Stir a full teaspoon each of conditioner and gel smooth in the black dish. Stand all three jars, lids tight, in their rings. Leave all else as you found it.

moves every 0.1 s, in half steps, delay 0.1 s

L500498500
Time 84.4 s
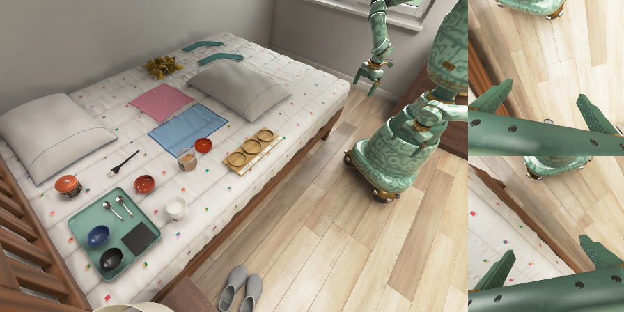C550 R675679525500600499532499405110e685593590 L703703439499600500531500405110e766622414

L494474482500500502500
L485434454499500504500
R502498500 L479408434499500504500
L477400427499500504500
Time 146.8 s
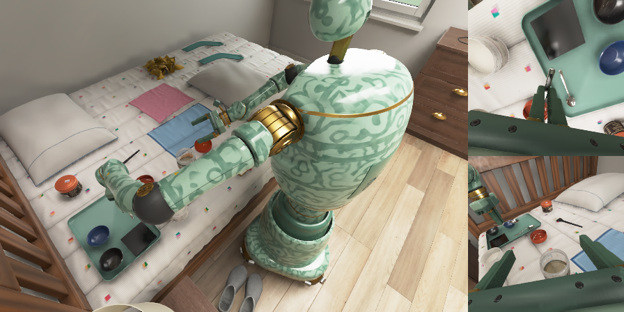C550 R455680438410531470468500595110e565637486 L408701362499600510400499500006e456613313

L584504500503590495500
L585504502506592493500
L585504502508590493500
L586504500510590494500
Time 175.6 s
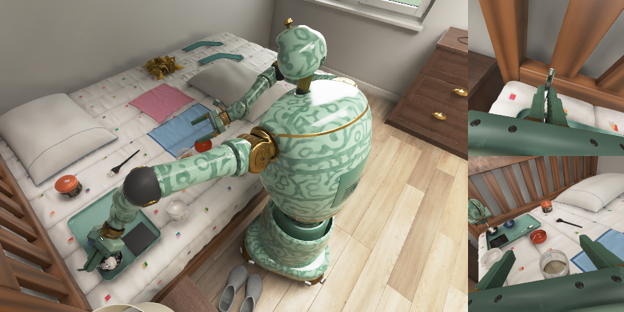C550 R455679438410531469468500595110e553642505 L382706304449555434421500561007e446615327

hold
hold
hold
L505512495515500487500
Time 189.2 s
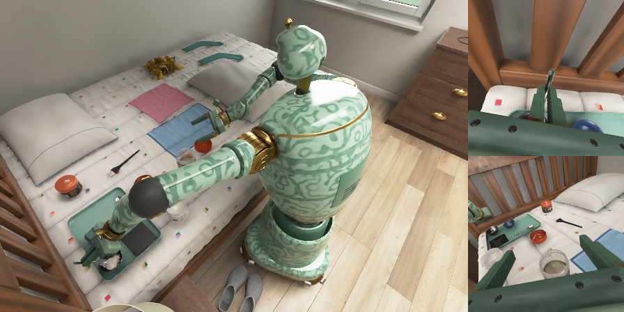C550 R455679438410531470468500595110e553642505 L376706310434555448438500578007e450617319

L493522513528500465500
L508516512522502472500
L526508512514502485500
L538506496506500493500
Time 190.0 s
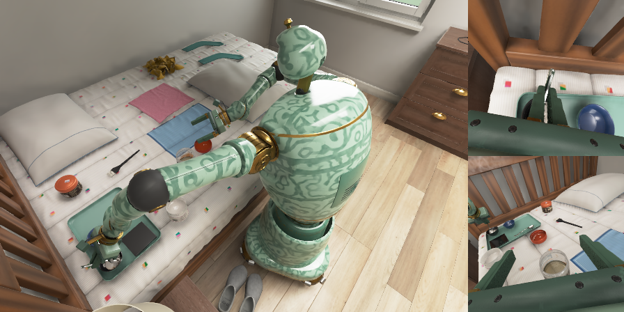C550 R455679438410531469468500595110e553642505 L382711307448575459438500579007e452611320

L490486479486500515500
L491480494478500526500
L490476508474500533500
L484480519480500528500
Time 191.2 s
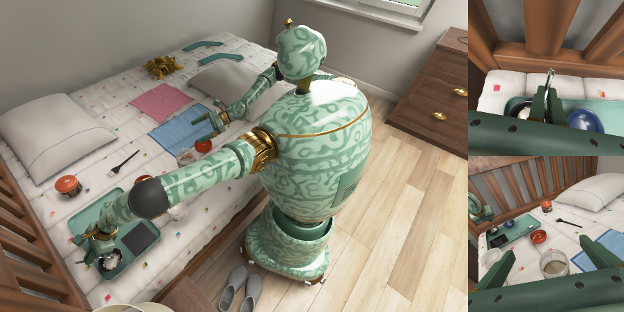C550 R455679438410531469468500595110e553642505 L377711312447575459438500579007e451616318

L532504482
L523502470
L510500463498498500500
L499492469492498507500
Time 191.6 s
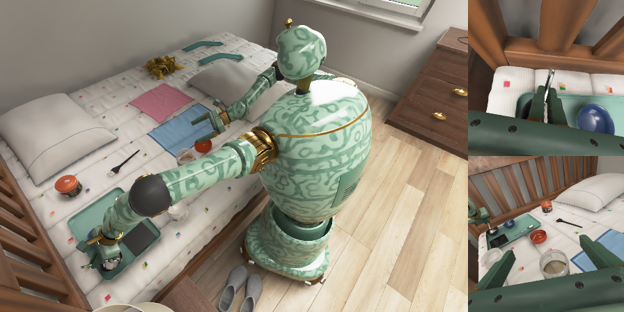C550 R455679438410531469468500595110e553642505 L381711308448575460438500579007e452613318

L492486480486500515500
L491482494480500524500
L490478506477500532500
L488482518480500526500
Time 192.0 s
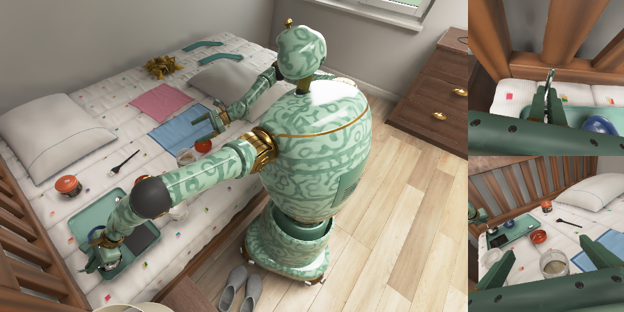C550 R455679438410531469468500595110e553642505 L379708305438560450438500578007e452615317

L483488523488500516500
L480500524500500502500
L483508523509500488500
L488516516520500474500
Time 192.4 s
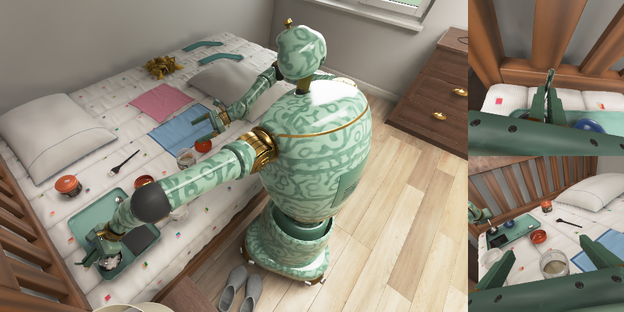C550 R455679438410531470468500595110e553642505 L376707310435556448438500578007e451619317

L496520511525500469500
L508514510522502476500
L519506508513502486500
L521488498497500505500
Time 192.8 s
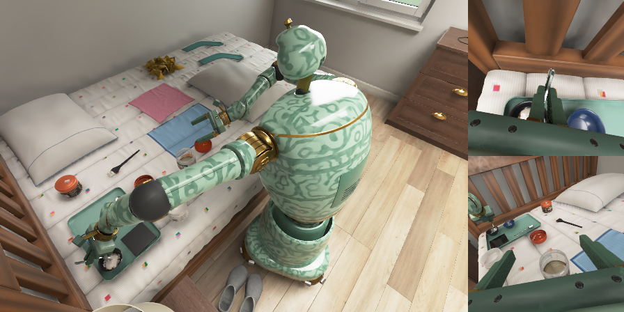C550 R455679438410531469468500595110e553642505 L376711312447574458438500579007e451618318

L516470491483498523500
L513462488475500529500
L510462490475500529500
L508476493486500519500
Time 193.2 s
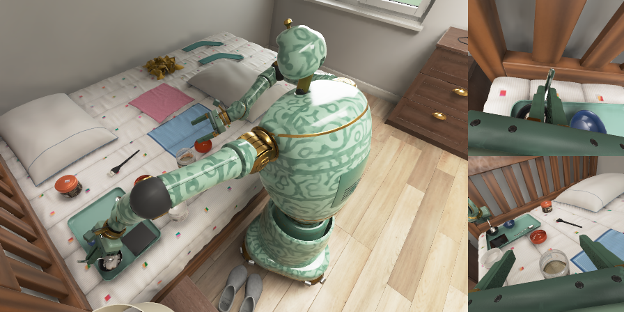C550 R455679438410531469468500595110e553642505 L379705311437560450438500579007e452615318

L502490498494500509500
hold
hold
hold
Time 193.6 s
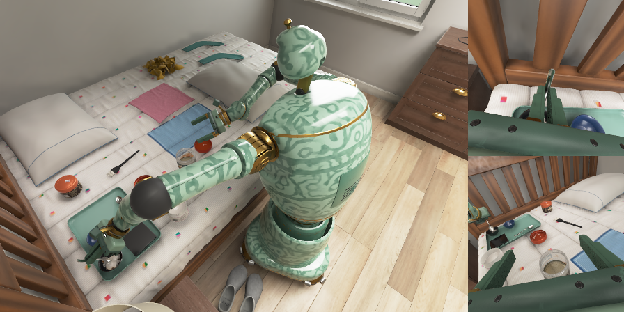C550 R455679438410531469468500595110e553642505 L380703310434553447438500578007e452615317

L500498498503500497500
L492496488514500481500
L484492480528498463500e512460503
L481490484534500458500
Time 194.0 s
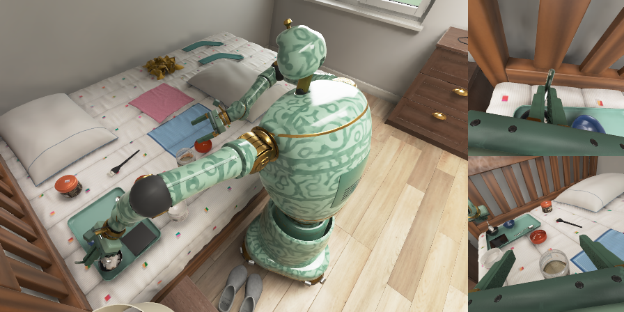C550 R455679438410531469468500595110e553642505 L378703308439562451438501578007e453613318

L480492488533500460500
L482494488531500462500e499514494
L486498491533500460500e501548478
L493504496530502464500
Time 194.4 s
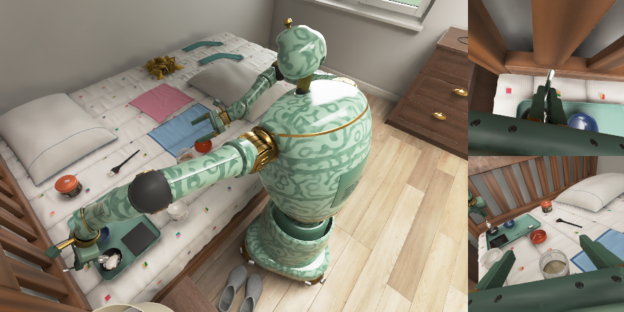C550 R455679438410531469468500595110e553642505 L374702305462587468437501578007e453610318

L497504503519502479500
hold
hold
hold
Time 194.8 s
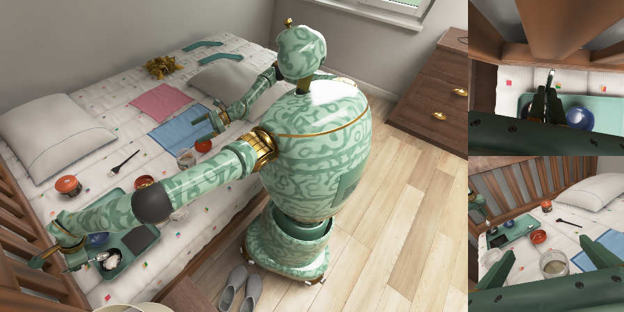C550 R455679438410531470468500595110e553642505 L373702305473594479438500578007e453618316

L506502499486500515500
L510504502472500533500
L516508510469500538500
L519514516472502535500
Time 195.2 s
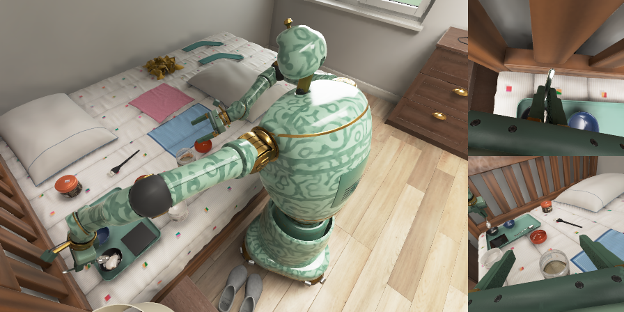C550 R455679438410531469468500595110e553642505 L375703305460585467438501578007e453612318

L517518516475502531500
L506520510487502524500
L501524506496498509500
L502518517505484497500
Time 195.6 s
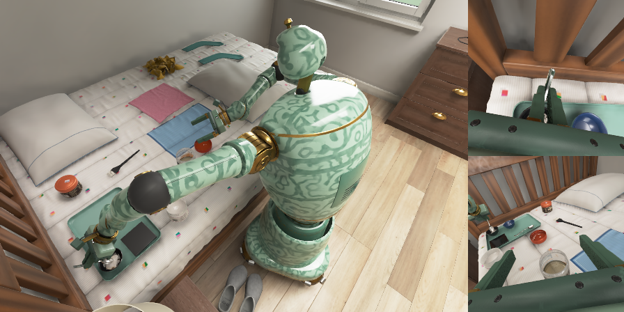C550 R455679438410531469468500595110e553642505 L377708308445571456438500579007e452612319

L504504529508474491500
L491494523502494498500
L472488508492524510500
L475482503482544525500
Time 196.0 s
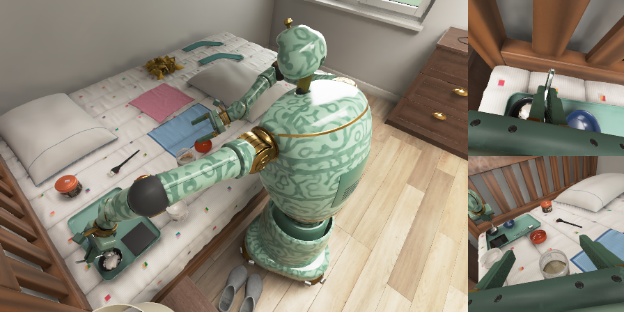C550 R455679438410531469468500595110e553642505 L376708312449573454433500574007e450616319

L490476506478552536500
L502478509480554535500
L507486495491546521500
L511498476500528502500
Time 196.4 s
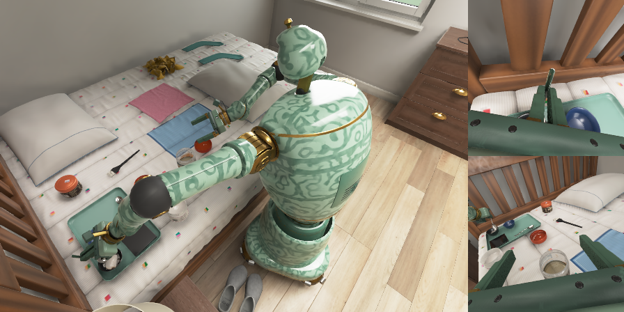C550 R455679438410531469468500595110e553642505 L374704313421552469464500593007e452614318

L518506465505498487500
L522510464509470477500
L528514465514448472500
L533514468516434473500
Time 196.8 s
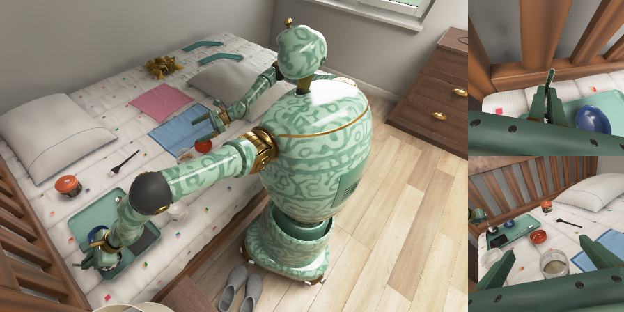C550 R455679438410531470468500595110e553642505 L377706306429562467457499590007e453610318

L541514482517428477500
L544510497514428483500
L533506519508442491500
L515504534503464497500
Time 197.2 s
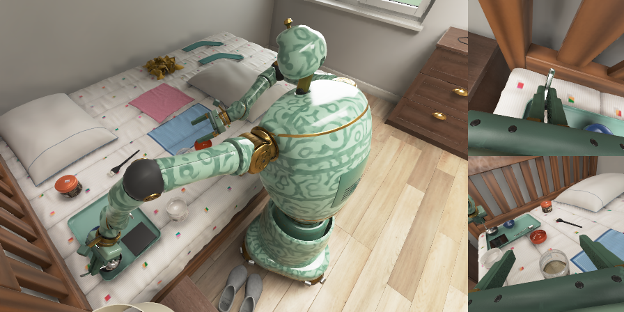C550 R455679438410531470468500595110e553642505 L385709304460575447419499559007e449608325

L482504535500494498500
L454504531500522500500
L440498522495550505500
L443488516487568514500
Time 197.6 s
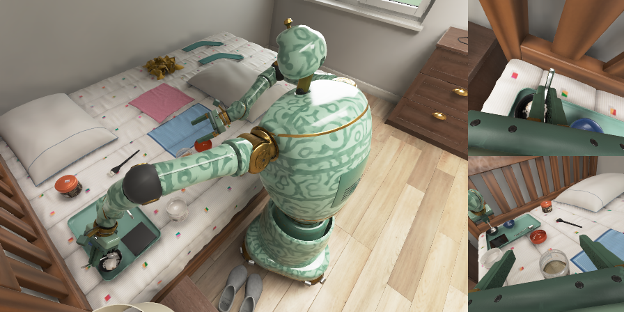C550 R455679438410531470468500595110e553642505 L380710311460575447420500560007e447613326

L469480512480566524500
L493478513478560534500
L501480513482554535500
L504488499491544521500
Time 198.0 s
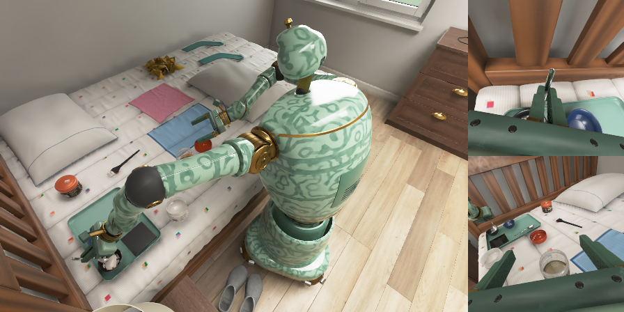C550 R455679438410531469468500595110e553642505 L374706313426557463455500589006e449612323

L511498480499528504500
L517506467505502487500
L520512463509474475500
L524512464512450472500
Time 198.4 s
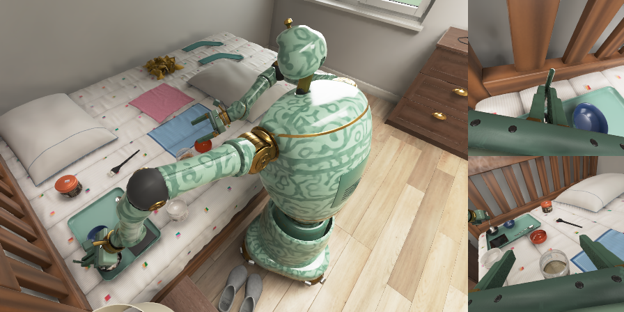C550 R455679438410531469468500595110e553642505 L376706309423557472466500594006e451611321

L533514468516432473500
L541512480517424477500
L542510497516426485500
L533506519508442491500
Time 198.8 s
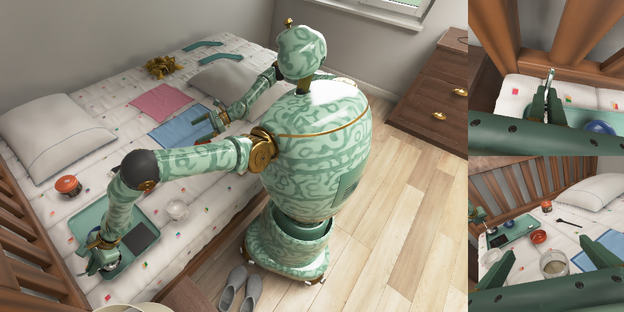C550 R455679438410531470468500595110e553642505 L384709303457574448422499563007e444606335

L516504532503464495500e483502539
L485504533500496498500
L455504527500524500500
L445498519495550505500
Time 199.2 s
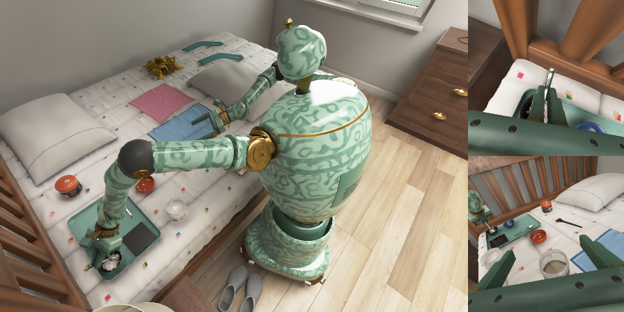C550 R455679438410531470468500595110e553642505 L383710309464575445416500555006e442608340

L450490514487564514500
L472482514480564524500
L492480517478558534500
L501480516482552535500
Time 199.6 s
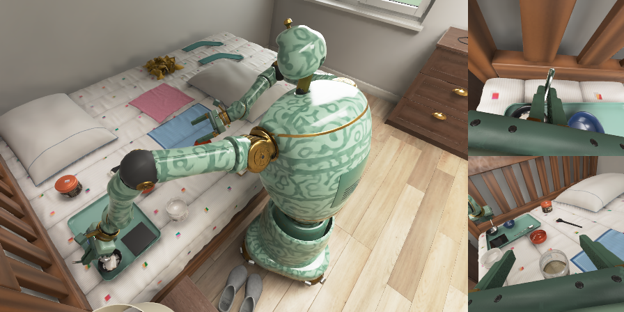C550 R455679438410531469468500595110e553642505 L374707312431561460450500586006e446610330

L503488503491544523500
L508498483499530506500
L515506470505502487500
L518510465509472475500
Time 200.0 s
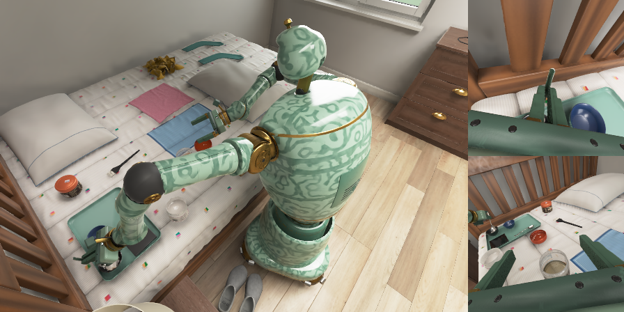C550 R455679438410531469468500595110e553642505 L376707310421555473467500595006e448610326

L524512464514446472500
L531514468516432473500
L534512483514434481500
L536508493513440486500
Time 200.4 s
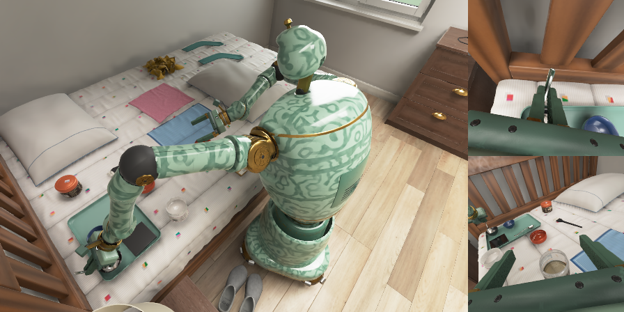C550 R455679438410531470468500595110e553642505 L381710303449571452431500572007e442607339

L532504503510446492500
L521502519505454497500e473514607
L513502527502466498500e484514576
L508502518
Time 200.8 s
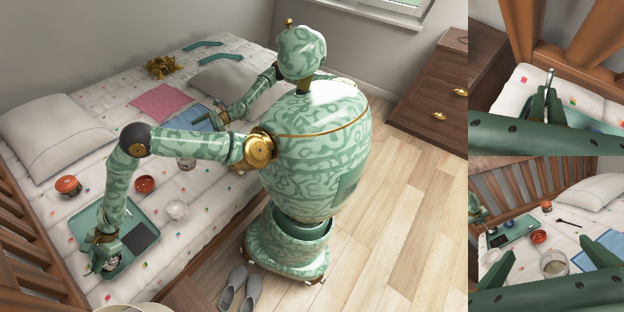C550 R455679438410531470468500595110e553642505 L385711305468575442412499548006e437608355

L505500503
hold
hold
L479500510500510500500
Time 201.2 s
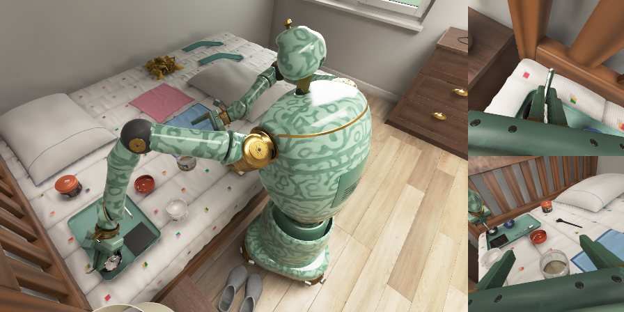C550 R455679438410531469468500595110e553642505 L386711306471576441410500545006e437609360

L459502518500522500500
L453500517496534501500e499506494
L461496510493544505500e504498470
L468492507492548509500e515492423
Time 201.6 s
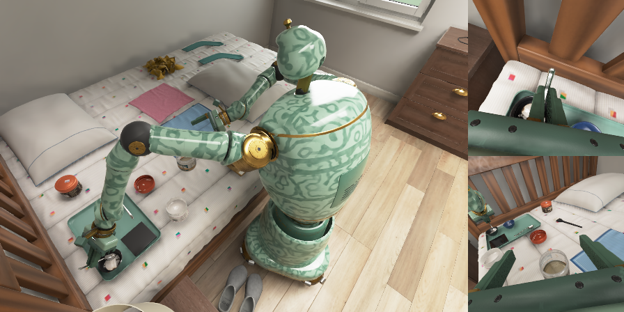C550 R455679438410531469468500595110e553642505 L378711309460574446420501560006e436610359

L478486508486552519500
L489480514479556530500
L496480518480556535500
L503486507488548526500
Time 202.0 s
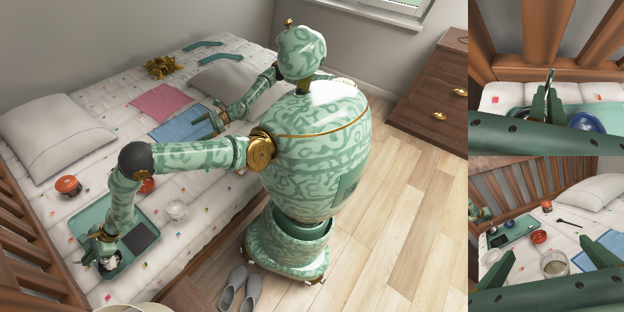C550 R455679438410531469468500595110e553642505 L375708311432560458448500586006e442608339

L510498490498530510500
L515508477504502489500
L517510469511474478500
L524510466514448474500e474480572
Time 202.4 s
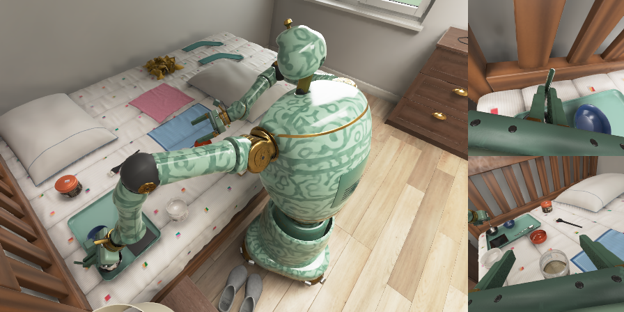C550 R455679438410531470468500595110e553642505 L376708308426558467460500592006e445609331

L531512470515436477500e461492606
L530510484514440483500e463502615
L528508492513446488500
L528504496510452490500
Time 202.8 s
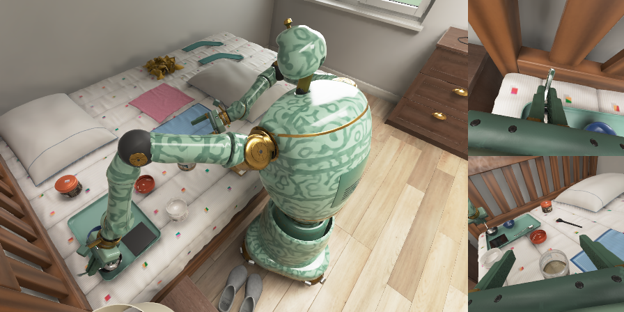C550 R455679438410531470468500595110e553642505 L382710303453572449426499567007e439608348

L519502506508462493500
L508502518504474499500e489580635
L508502520500480500500e501552582
L510500512498482500500e502524537
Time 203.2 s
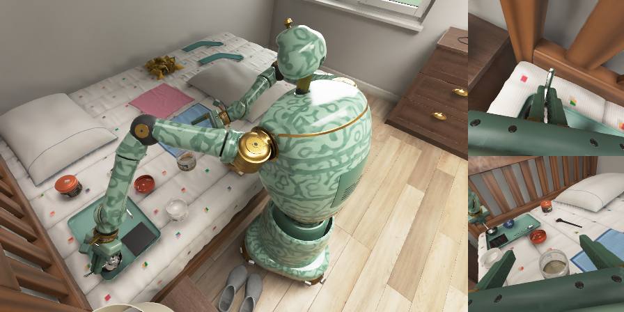C550 R455680438410531470468500595110e553642505 L385712304469576443412499547007e434619377

L484484507498510500500e502470480
L451470510500550500500e504424417
L451474526502558500500e510422418
L478488546502540500500
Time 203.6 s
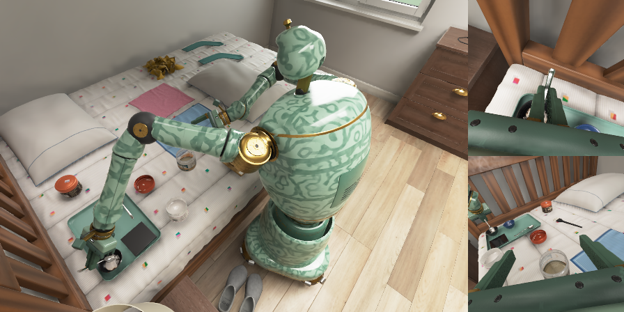C550 R455679438410531469468500595110e553642505 L380708307460576448421500561007e435615374

L493500541500520502500
L499510516
L499516496500500500500
L501518488
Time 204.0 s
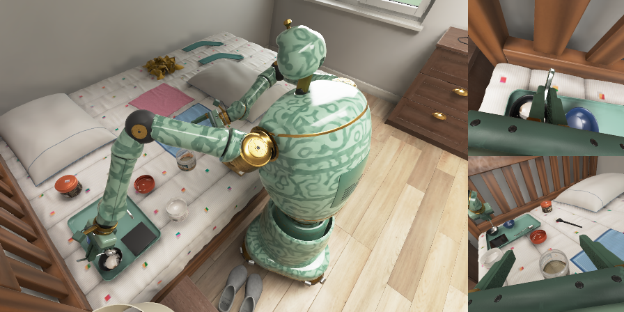C550 R455679438410531469468500595110e553642505 L378709313453575454430500571007e436610369

L501516484500498500500
L500512480500498500500
L503500476494498507500
L506488471487498514500
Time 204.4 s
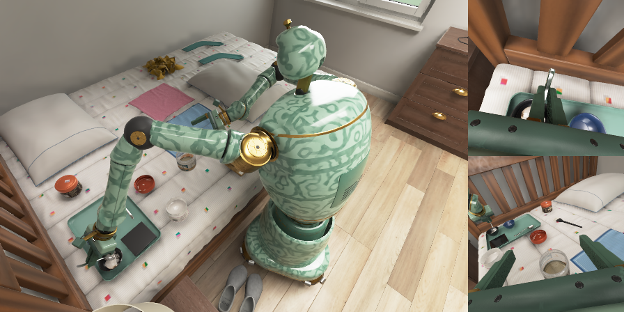C550 R455679438410531469468500595110e553642505 L378712309453574452429500570007e435613367

L502474482490498510500
L494466501500498500500
L482474517508498493500
L475492523508498493500
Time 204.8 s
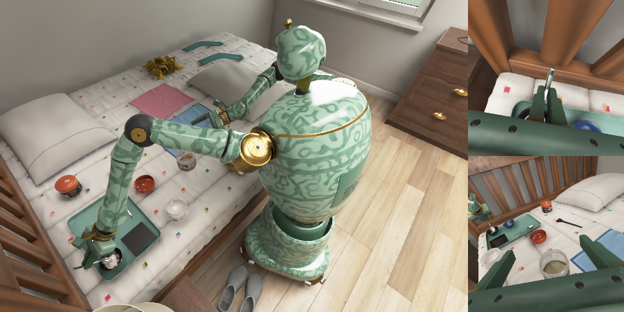C550 R455679438410531469468500595110e553642505 L377706308452572450428500569007e436611369

L480506518505498495500
L492512507502498498500
L503514497500498500500
L508516493
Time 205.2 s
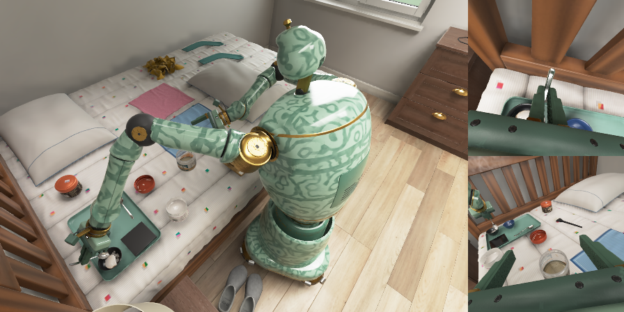C550 R455679438410531469468500595110e553642505 L374708310454574451427500568007e435613371

L510514492498498502500
L512510490497498503500
L518504483497498503500
L525496477495498505500
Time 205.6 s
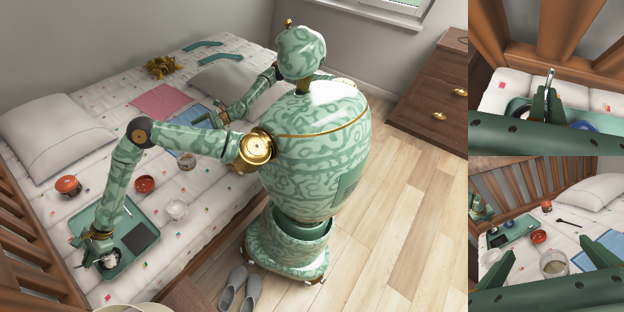C550 R455679438410531469468500595110e553642505 L376711309454573449426500567007e434616371

L517478485492498509500
L500458502490498510500
L484456515485498513500
L477470522478498518500e502530566
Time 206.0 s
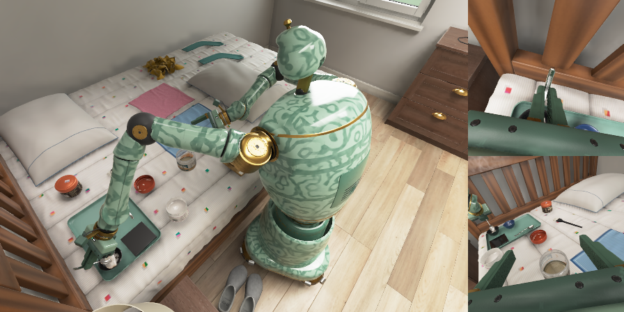C550 R455679438410531470468500595110e553642505 L378705307450566444425499566007e435614372

L482490517480498516500e500528537
L495506505492498507500e498510500
L505516495502498498500
L508520493507498495500
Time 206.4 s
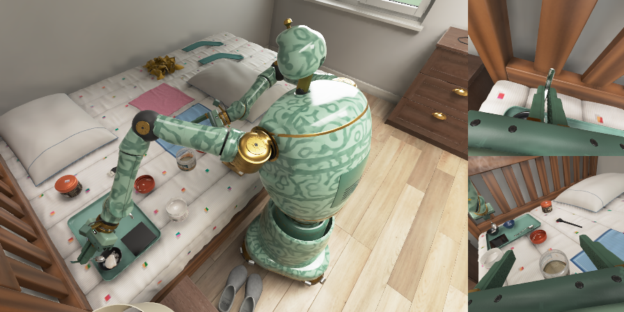C550 R455679438410531469468500595110e553642505 L375704309447557437424500565007e435618380

L508520493508498493500e497494469
L508518491508500493500e497494467
L513516486512500490500e499484457
L520516482520498484500e502474443
